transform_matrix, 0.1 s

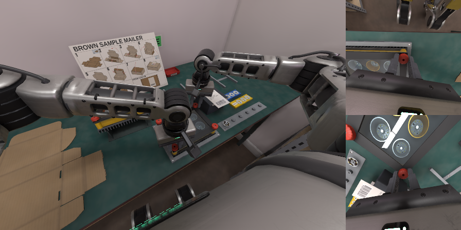R 434 -282 72, 0 0 -100, 51 86 0, 25. L 275 -105 72, 1 0 -100, 9 100 0, 25. Base. Head -23 50. Camera 111 -30 462, 59 -25 -77, -39 -92 0
right matrix: -0.861 0.508 0.003 0.434 0.508 0.861 -0.003 -0.282 -0.004 -0.001 -1.000 0.072; gripper: 0.025
left matrix: -0.996 0.094 0.005 0.275 0.094 0.996 0.001 -0.105 -0.005 0.001 -1.000 0.072; gripper: 0.025
base: 0.000 0.000 0.000
head: -0.396 0.871

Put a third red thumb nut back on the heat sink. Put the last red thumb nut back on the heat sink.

right matrix: -0.493 0.870 0.001 0.434 0.870 0.493 -0.004 -0.282 -0.004 -0.001 -1.000 0.072; gripper: 0.019
left matrix: -0.812 0.583 0.005 0.275 0.583 0.812 -0.002 -0.106 -0.005 0.001 -1.000 0.071; gripper: 0.019
